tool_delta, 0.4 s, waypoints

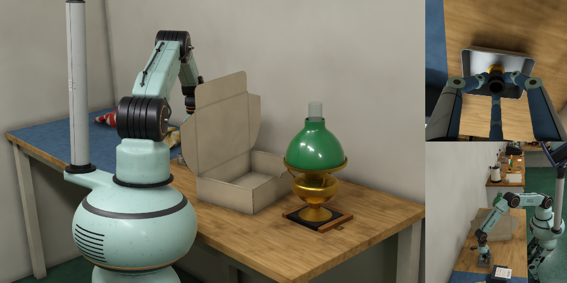R -100 757 2217, 0 100 0, 40 0 -92, 25, tips 0 -21 146, 18 10 146, -18 10 146. Base. Camera 1592, -2 31 95, 100 5 0

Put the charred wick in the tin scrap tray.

R500500504500500500485t500504499i495497498m504497498 B499500500
